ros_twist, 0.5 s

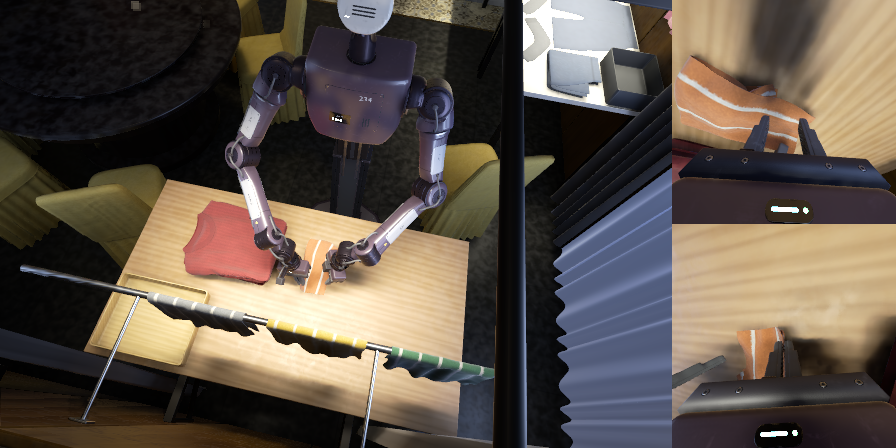R 494 -86 839, 18 28 -94, 0 -96 -29, 3. L 458 6 862, 11 -28 -95, 94 35 0, 41. Base. Camera 942 78 2265, -45 -5 -89, -20 98 4

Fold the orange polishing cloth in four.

right_twist: {linear: {x: 0.000, y: 0.000, z: 0.000}, angular: {x: 0.00, y: 0.00, z: 0.00}}
right_gripper: {position: 0.005}
left_twist: {linear: {x: 0.067, y: -0.013, z: -0.035}, angular: {x: -0.02, y: 0.01, z: -0.68}}
left_gripper: {position: 0.044}
cmd_vel: {linear: {x: 0.000, y: 0.000}, angular: {z: 0.000}}
